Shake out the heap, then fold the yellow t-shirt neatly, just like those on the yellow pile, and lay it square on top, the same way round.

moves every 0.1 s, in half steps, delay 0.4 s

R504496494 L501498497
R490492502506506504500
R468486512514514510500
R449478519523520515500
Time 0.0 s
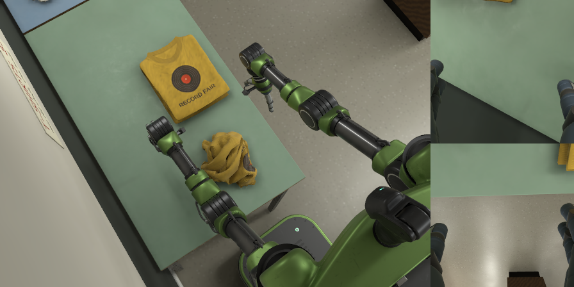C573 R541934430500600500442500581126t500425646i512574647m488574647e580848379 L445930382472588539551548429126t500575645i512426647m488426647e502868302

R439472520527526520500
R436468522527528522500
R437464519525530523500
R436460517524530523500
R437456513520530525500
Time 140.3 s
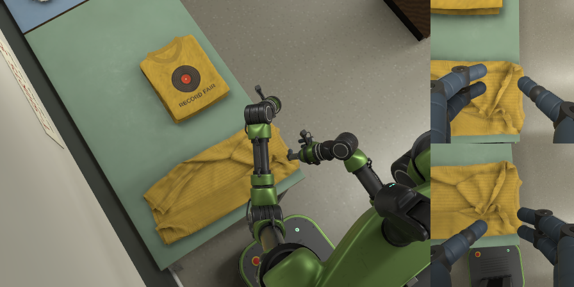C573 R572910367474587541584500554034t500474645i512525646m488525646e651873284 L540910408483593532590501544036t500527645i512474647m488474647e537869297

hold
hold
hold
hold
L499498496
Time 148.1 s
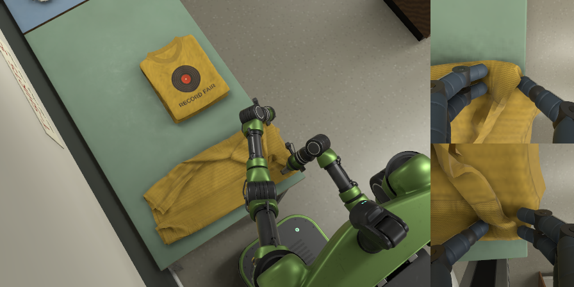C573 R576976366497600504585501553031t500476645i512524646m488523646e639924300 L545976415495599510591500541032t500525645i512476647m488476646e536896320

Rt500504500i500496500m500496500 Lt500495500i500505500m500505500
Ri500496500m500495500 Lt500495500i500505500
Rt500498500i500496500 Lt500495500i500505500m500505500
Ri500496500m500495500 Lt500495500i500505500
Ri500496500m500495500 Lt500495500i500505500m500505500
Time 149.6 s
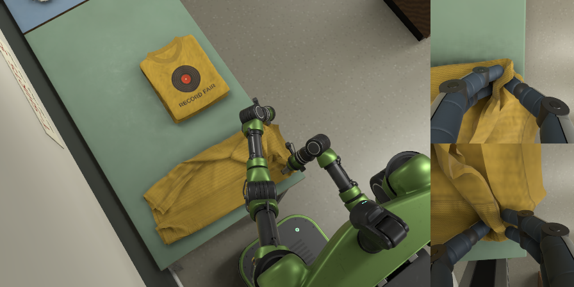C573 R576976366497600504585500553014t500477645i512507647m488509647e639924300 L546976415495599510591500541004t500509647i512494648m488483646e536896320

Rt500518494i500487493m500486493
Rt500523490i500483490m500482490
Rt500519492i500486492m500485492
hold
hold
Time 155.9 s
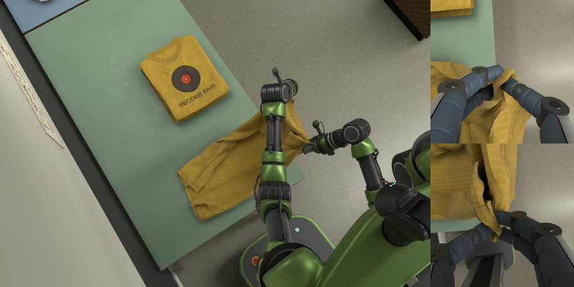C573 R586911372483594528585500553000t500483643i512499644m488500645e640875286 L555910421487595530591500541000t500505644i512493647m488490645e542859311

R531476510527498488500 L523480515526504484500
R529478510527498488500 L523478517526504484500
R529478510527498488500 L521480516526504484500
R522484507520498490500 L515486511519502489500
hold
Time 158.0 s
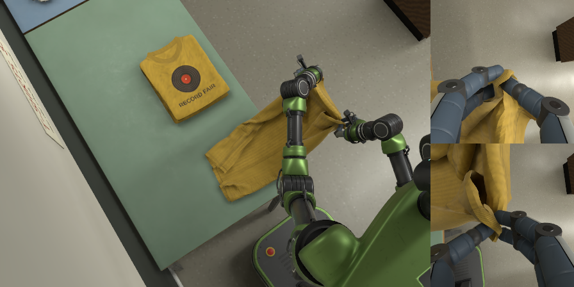C573 R617904390493583555582473551000t500483643i512499644m488501645e662871287 L585904442504583556591473533000t500505644i512493647m488490645e560864317

R504500499
hold
hold
hold
hold
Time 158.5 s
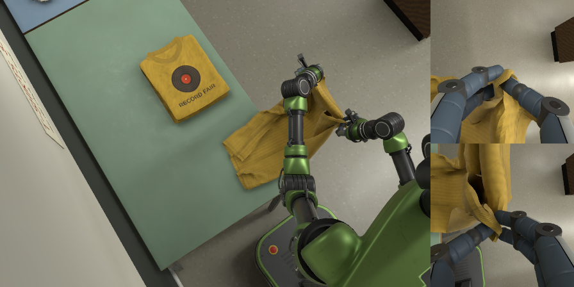C573 R616903389494583555581472551000t500483643i512499644m488501645e667871290 L583903441505583556590472533000t500505644i512493647m488490645e563864318

hold
hold
hold
hold
hold
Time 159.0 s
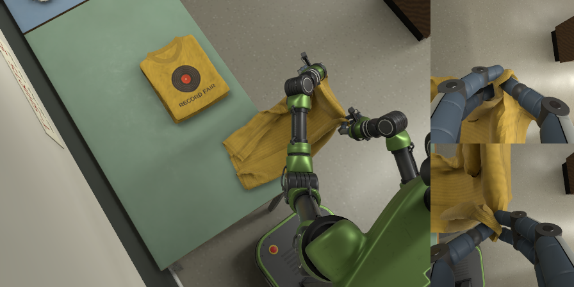C573 R619904391493583555582473551000t500483643i512499644m488501645e666871289 L586904443505583556591473533000t500505644i512493647m488490645e564864319

hold
hold
hold
hold
hold
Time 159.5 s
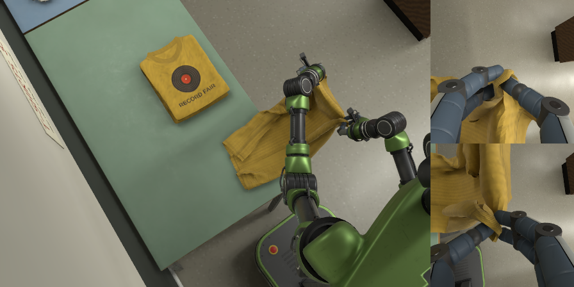C573 R618904390493583555581473551000t500483643i512499644m488501645e666871289 L585903442505583556590473533000t500505644i512493647m488490645e563864319

hold
hold
hold
hold
hold
hold
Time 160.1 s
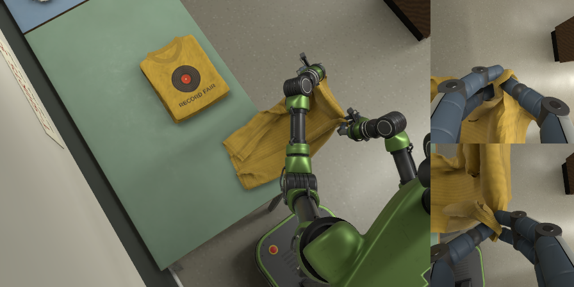C573 R618903390493583555581473551000t500483643i512499644m488501645e666871289 L585903442505583556590473533000t500505644i512493647m488490645e563864319

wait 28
R487496488 L487496488
R473494480 L473494480
R462492473503500501500 L462492473503502501500
R457492471 L459492470
R455492470503498503500 L457490469
R455490472 L457492469501502502500
R455490472 L457492471501504502500
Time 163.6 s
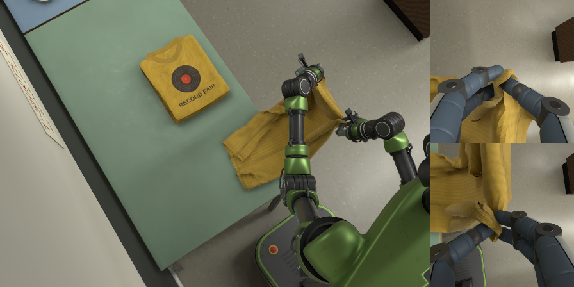C573 R616903389493583555581473551000t500483643i512499644m488501645e668870290 L583903441505583556591473533000t500505644i512493647m488490645e563865318

R455490472503500501500 L457492471
R457492471503500501500 L457492471502502499500
R457492469 L457490469503502501500
R454490468501498504500 L456490467501504502500
R453488466500498504500 L454488468500504504500
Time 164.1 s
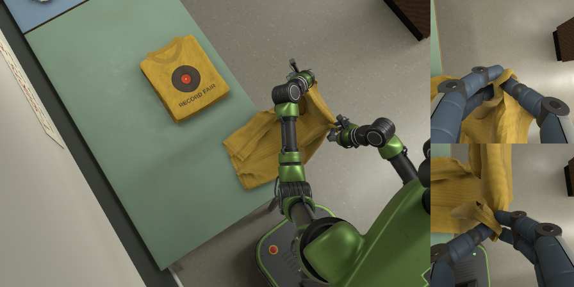C573 R607902384492582556581473551000t500483643i512499644m488501645e677870294 L574902435505582557591473530000t500505644i512493647m488490645e560868313

R453488466498498505500 L451488467498506505500
R451488467496500506500 L451488467498506505500
R451488467496500506500 L451486467498506507500
R451486467496500506500 L451486467498506507500
R451486467498500505500 L451486467498506507500
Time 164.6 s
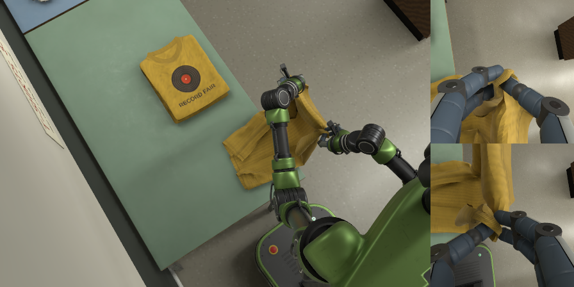C573 R598900378491582557582474551000t500483643i512499644m488501645e683871303 L566900430505582557592474528000t500505644i512493647m488490645e557870308

R454486468498500505500 L454488468498506505500
R467492474 L468490476
hold
hold
hold
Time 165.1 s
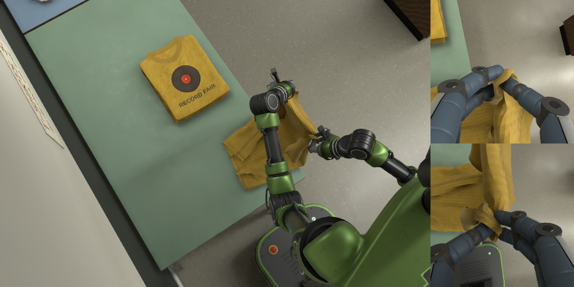C573 R588898372488583555583478552000t500483643i512499644m488501645e683874313 L556898424504583556595479524000t500505644i512493647m488490645e554871305

R501498497
hold
hold
hold
R499502498 L499502496
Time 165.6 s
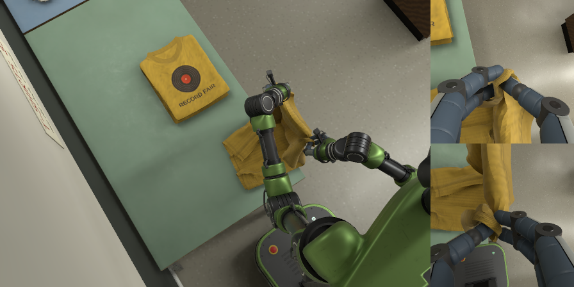C573 R585897370487583554583479552000t500483643i512499644m488501645e682875316 L552897422504583555595480523000t500505644i512493647m488490645e552872304

R501514497e498516501 L500514496e500514500
R501530497e498534501 L500530496e500532500
R501550497e500548500 L501550497e500548500
R501562497e502554499 L499562498e500554500
R501564497e502554499 L499562498e500556500
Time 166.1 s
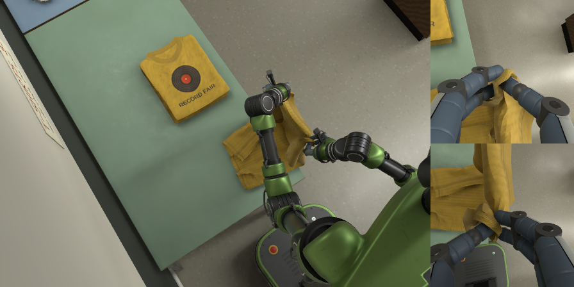C573 R585897370487583554583479552000t500483643i512499644m488501645e682875316 L552897422504583555595480523000t500505644i512493647m488490645e552872304

R501560497e502556499 L499560498e500556500
R499556498e500556500 L501556497e500556500
R499552496e498556501 L501552497e501554502
R499540496e494556502 L501540497e500552504
R501524497e494540502 Le500536504
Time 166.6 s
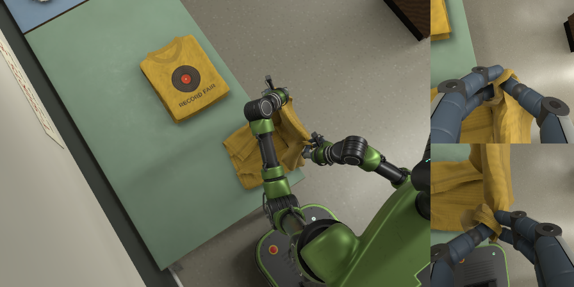C573 R585908370487583554583479552000t500483643i512499644m488501645e682883316 L552908422504583555595480523000t500505644i512493647m488490645e552880304

hold
R501502497
hold
hold
hold
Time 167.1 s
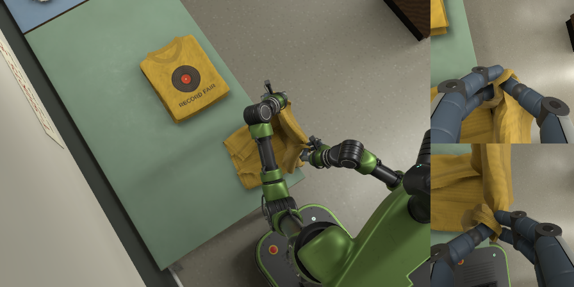C573 R585917370487583554583479552000t500483643i512499644m488501645e682894316 L552917422504583555595480523000t500505644i512493647m488490645e552891304

hold
hold
R485504489497502499500 L485504489496502501500
R470508481494502500500 L471508479494502502500
R458510473491502499500 L458510473492504501500
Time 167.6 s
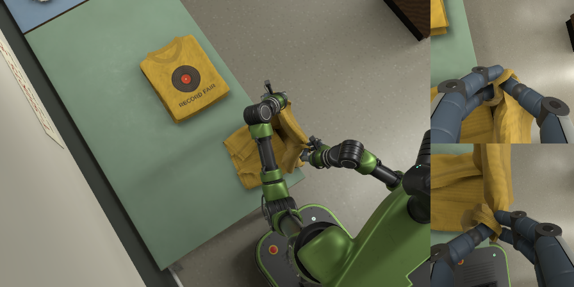C573 R585917370487583554583479552000t500483643i512499644m488501645e682895316 L552917421504583555595480523000t500505644i512493647m488490645e552892304

R453510471491502499500 L453510471490504502500
R452510469490502497500 L453510471490504502500
R453512471490502497500 L452512469490504502500
R453512471490502497500 L454512468490504502500
R453514471491500499500 L455512470490504502500
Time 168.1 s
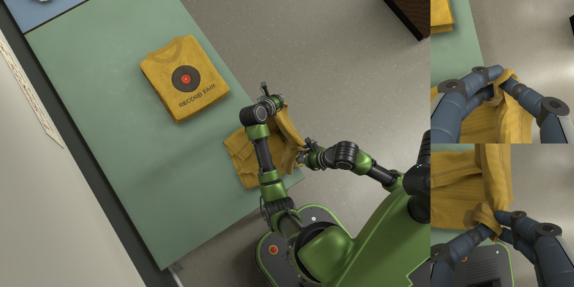C573 R580918367488585552583480552000t500483643i512499644m488501645e679896319 L548918419504585552596481523000t500505644i512493647m488490645e551892304

R455518472490500497500 L457518471492504501500
R457524471490500497500 L460526472493504498500
R460530472492502496500 L462532472493504498500
R462534473492502495500 L460534472494504500500
R460534474492502495500 L462534473496504500500
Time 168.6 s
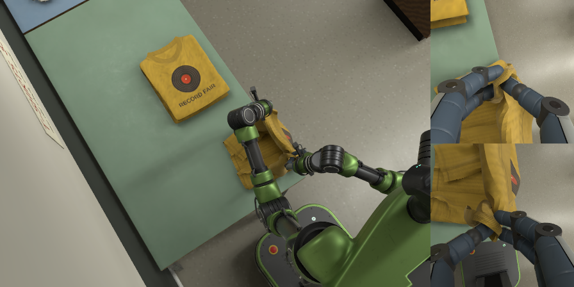C573 R571921362490588546583482552000t500483643i512499644m488500645e670899324 L538921413505589546596484521000t500505644i512493647m488490645e548891304

R460534474492502495500 L460534474496504500500t500479488
R460534474492502496500 L462534473496504500500
R462534473492502496500 L460534474
R462534473492502496500 L462534473496502500500
R463534475490502495500 L462534473496502500500
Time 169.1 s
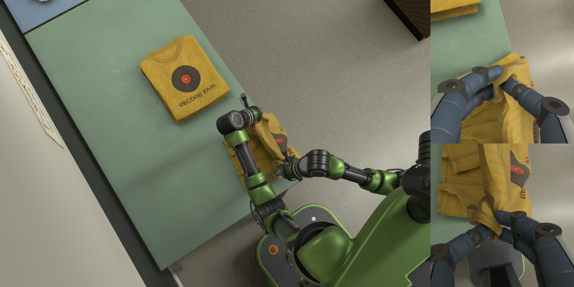C573 R562927357494591541583482552000t500483643i512499644m488500645e662900327 L530928408507590542597484519000t500505644i512493647m488490645e545891303

R466538477490500495500 L466536477494504500500
R469540480490500495500 L469540480
R474544482492502495500 L474542482496504500500
R475544484492502496500 L477544483496502500500
R475544484492502496500 L475542484496502500500
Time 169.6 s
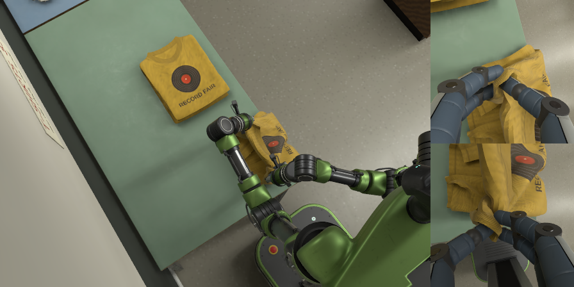C573 R555935352497593536584482552000t500483643i512499644m488501645e655901329 L522935403508591540597484517000t500505644i512493647m488490645e542891301

R474544482492502496500 L474544482496502500500
R474544482492502495500 L476544481496504500500
R477544483492502495500 L476546481496504500500
R475544484492500495500 L476544481496504501500
R477544483490500497500 L477544483496504501500
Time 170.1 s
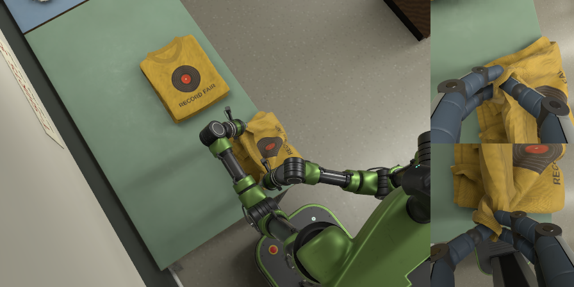C573 R549944348501595530584483552000t500483643i512499644m488501645e648901330 L516944399509593536597484516000t500505644i512493647m488490645e539890302

R480544486490502497500 L480544486494502502500
R485544489491502499500 L482544487494502502500
R488544490491502499500 L486544490493502503500
R488544492491502499500 L488542492
R488544492491500499500 L490544491493504505500
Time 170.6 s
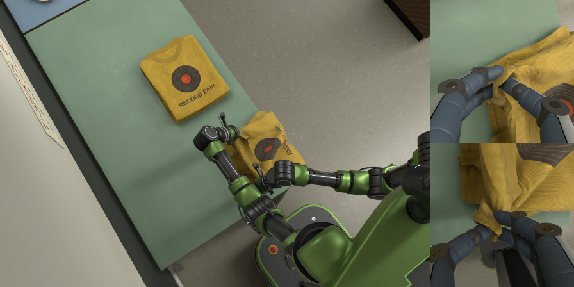C573 R543953345505597525583483552000t500483643i512499644m488501645e642900330 L511953396510594534598484513000t500505644i512493647m488490645e536889303

R489542493492500501500 L490542491
R493530494494500500500 L493528494
hold
L499504498498500501500
hold
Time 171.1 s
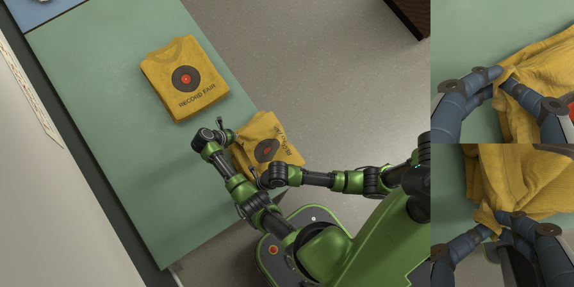C573 R540962343506598518584485553000t500483643i512499644m488501645e638900331 L508963394509595529598487512000t500505644i512493648m488490645e533886307

R502500499
hold
hold
hold
hold
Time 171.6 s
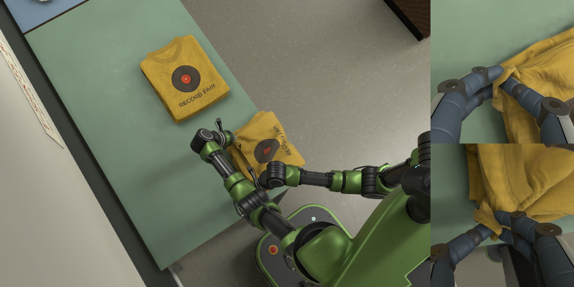C573 R540965342506598516584486553000t500483643i512499644m488501645e636900331 L507966393509596528598487512000t500505644i512493648m488490645e531884309

L504498499
R504498499
hold
hold
hold
L502498499
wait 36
R502500499
R501508504498502501500 L506506498499500503500
R501518508497502503500 L511514494
R500524511495500504500 L514522493498500505500
R500526513493500505500 L516524492498500505500
R500526513493500503500 L514526493498500505500
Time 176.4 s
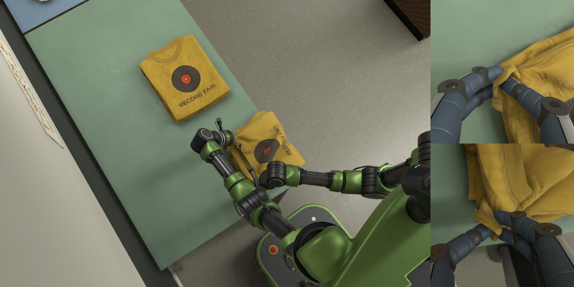C573 R540966342506598516584486553000t500483643i512499644m488501645e636900331 L507966394509596528598487512000t500505644i512493648m488490645e531884309

R500528513493500503500 L514526493498500505500
R501526508 L511524494
R502522506 L507520497
R501520502 L504518499
R502520499 L504516499
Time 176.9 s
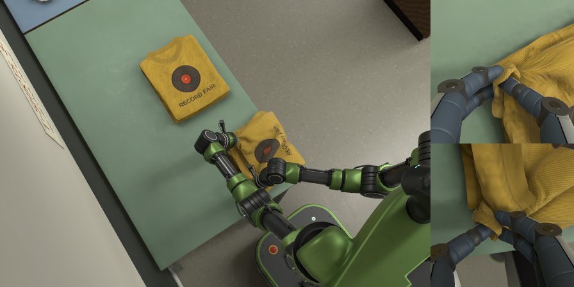C573 R539970345504599512584490553000t500483643i512499644m488501645e636900332 L510970392506596526599491512000t500505644i512493648m488490645e533885309

L502512499
hold
L504504499498500501500
hold
hold
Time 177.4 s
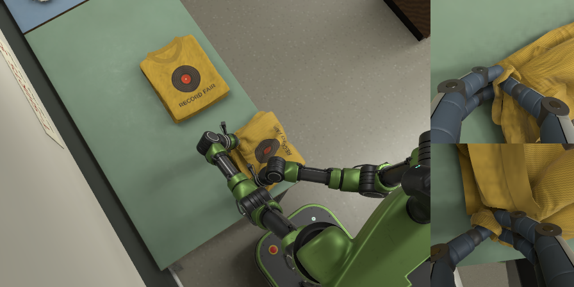C573 R539974346503599511584491553000t500483643i512499644m488500644e635899333 L510975392505597526599492512000t500505644i512493647m488490645e532884310

hold
hold
hold
hold
hold
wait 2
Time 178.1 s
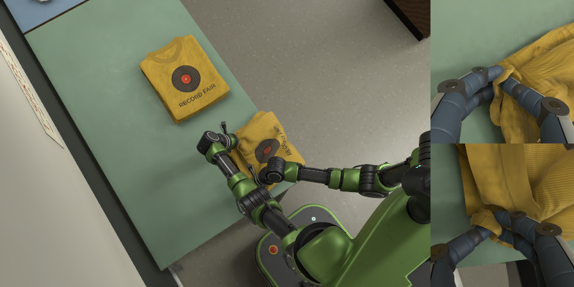C573 R539975346503599511584492553000t500483643i512499644m488500644e635899333 L510975392504597525599492512000t500505644i512493647m488490645e532884311

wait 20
R499506496 L495502493
R493506492 L490502491
R487506488 L487502488
R484504487 L484502487
R484504485 L482502485
R484504485 L481502484
R482504485 L481502484
R482502485 L482502485
R482502487 L482502485
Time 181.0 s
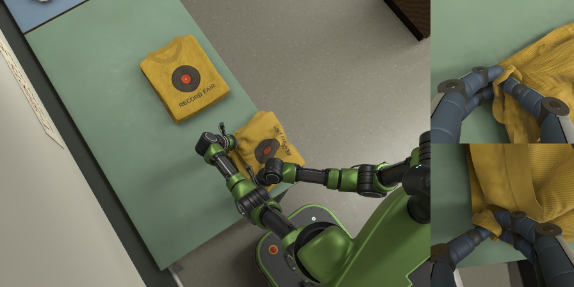C573 R537975344503599511584491553000t500483643i512499644m488500645e633899333 L508975391504597525599492512000t500505644i512493647m488490645e531884310

R482502487 L480502486
R482502487 L480502486
R482502487 L482502485
R488502490
L493502492
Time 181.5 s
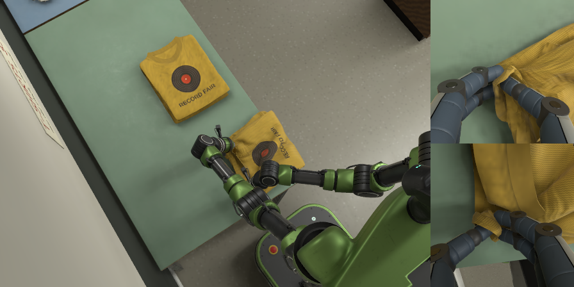C573 R533975342504599511584491553000t500483643i512499644m488500645e629898333 L505975388505597525599492512000t500505644i512493647m488490645e530883309

hold
hold
hold
hold
R502498493 L497496499
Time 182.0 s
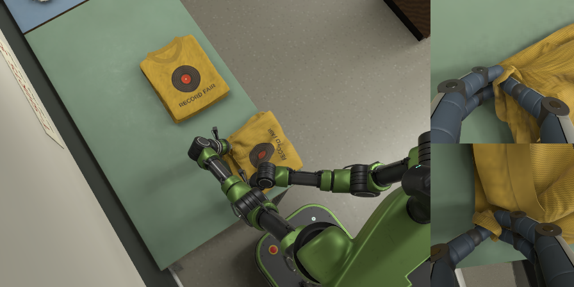C573 R530975340504599511584491553000t500483643i512499644m488500645e626898333 L502975387505597525599492512000t500505644i512493647m488490645e528883309

R503492490 L496490500
R504488488 L494486502
R506484487 L493482503
R506482487 L493480505
R505482490 L495482504
R504486492 L497486503
hold
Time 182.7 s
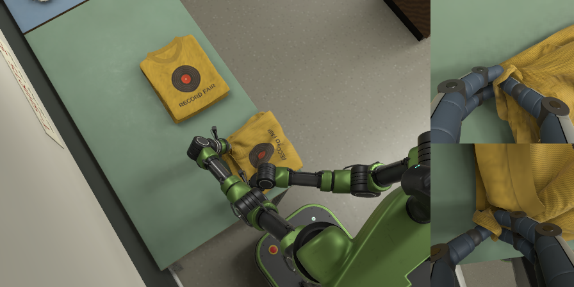C573 R530974339504599511584491553000t500483643i512499644m488500645e627898332 L501974387505597525599492512000t500505644i512493647m488490645e528883309

hold
hold
hold
Ri500487493
Rt500513495i500494496m500493496 Lt500486492i500514492m500508496
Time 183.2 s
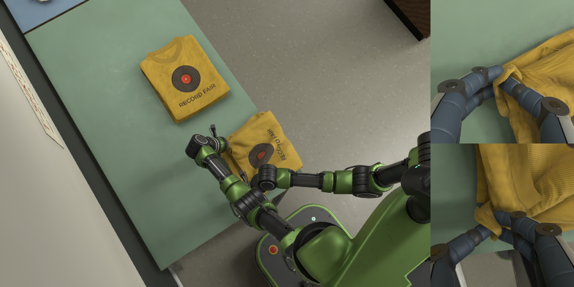C573 R531971338504599511584491553000t500483643i512499644m488500645e628898332 L500971388505597525599492512000t500505644i512493647m488490645e528883309

Rt500503500i500510501m500509500 Lt500502498i500500497m500499500
Rt500494502i500522502m500519501 Lt500514501i500489499m500491502
Rt500492503i500521503m500521502 Lt500517502i500487500m500490502
Ri500522502m500518502 Lt500517502i500486500m500490501
Rt500496501i500516501m500509501 Lt500507501i500493500m500495500
Rt500499500i500512500m500503500 Lt500501500i500498500m500499500
hold
Rt500501500i500505500
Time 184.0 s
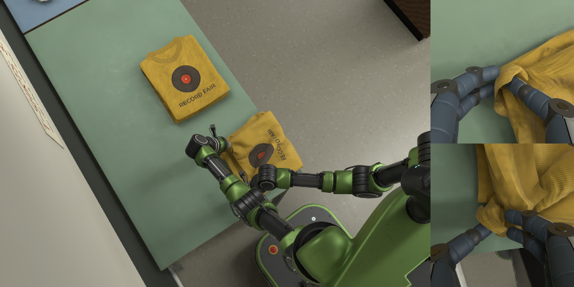C573 R531971338504599511584491553018t500479645i512514646m488515646e628898332 L500971388504597525599492512013t500515645i512486646m488484646e528883309

Rt500505499i500496500m500497500
Rt500509498i500491499m500494499
Rt500513495i500487497m500490497
Rt500509497i500490498m500493498
Rt500503500i500495500
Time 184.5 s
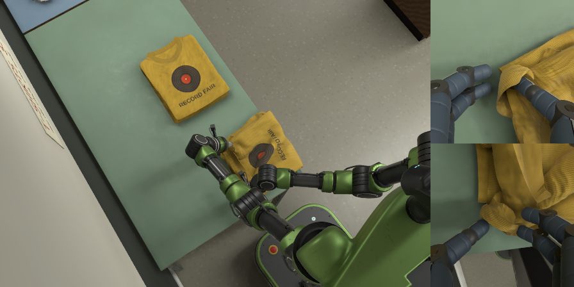C573 R531971338504599511584491553034t500476646i512530646m488524646e628898332 L500971388504597525599492512025t500521645i512479646m488480646e528883309

Rt500498502i500500501m500500501
Rt500497502
Ri500501501
Rt500498501i500501501m500501501
Rt500498501i500501501
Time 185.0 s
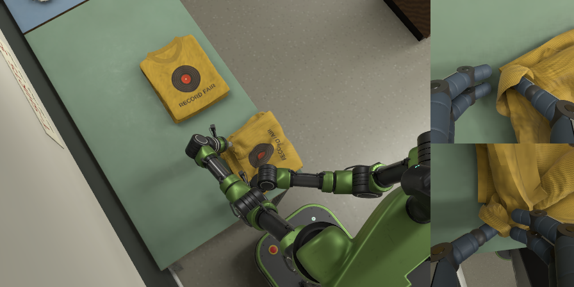C573 R531971338504599511584491553012t500488643i512518645m488515644e628898332 L500971388504597525599492512025t500521645i512480646m488480646e528883309

Ri500501501m500501501
R495498493 L495496493
R485496489 L485494489
R478494482 L477492483
R473494480 L474492482
R475494479 L472492483
R473492480 L472492483
R475492479 L472492483
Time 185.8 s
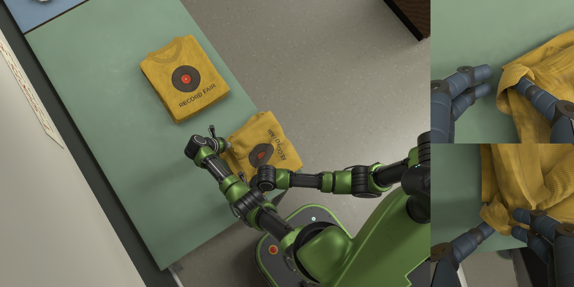C573 R529971337504599511584491553018t500484645i512520646m488517646e628898332 L498971387504597525599492512025t500521645i512480646m488480646e528883308

R473490480 L474490482
R478478482502500506500t500492501i500503500m500506500 L477480483501498504500
R484464485503500509500 L482464487502494506500
R489452487503500514500m500505500 L488452490501492508500
R491446488504500516500t500497500 L489444493502490510500
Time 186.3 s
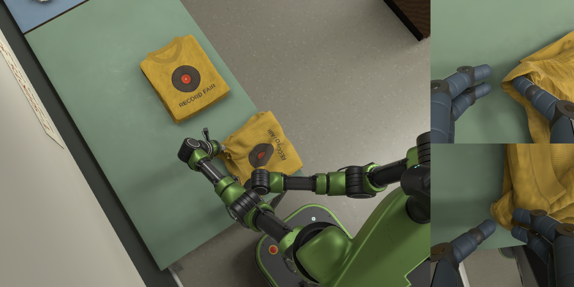C573 R524970333504599511584491553018t500484645i512520647m488517646e622896331 L492970384505597525599492512025t500521645i512480646m488480646e525882307

R494444489506500515500 L489442493502490510500
R492444490506500515500 L490444495502490510500
R495458491504500511500 L492456496503492507500
R498476494
hold
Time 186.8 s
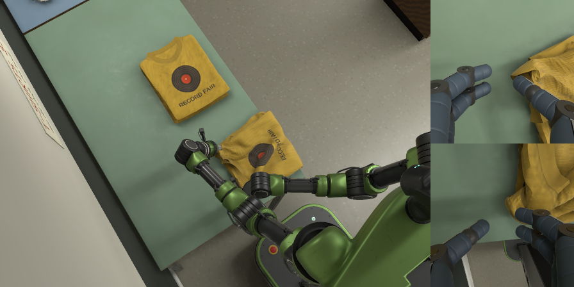C573 R520962330497599513585496553030t500476646i512523647m488523647e623896330 L488962381499597526599496517025t500521645i512480646m488480646e527886303

hold
hold
hold
R502490499e498492501 L502490499e499492503
R502476499e498478501 L502474499e499476503
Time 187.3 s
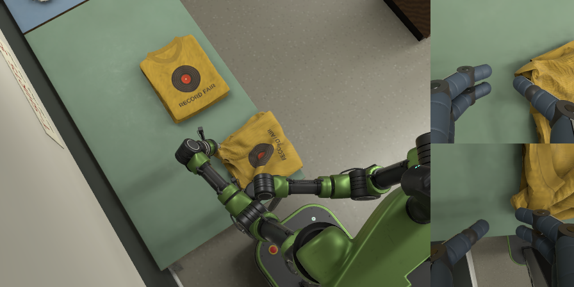C573 R519956329491598515585500553030t500476646i512523647m488523647e625897329 L487956381494596527598500521025t500521645i512480646m488480646e530889299

R502456499e498462501 L502456499e499460503
R502440499e498450501 L504440499e500450500
R504434499e498446501 L504434499e500446500
R504438499e498444501 L504436499e499444503
R504448500e498444501 L502448499e497442503
R503466501e498454501 L502466499e497450503
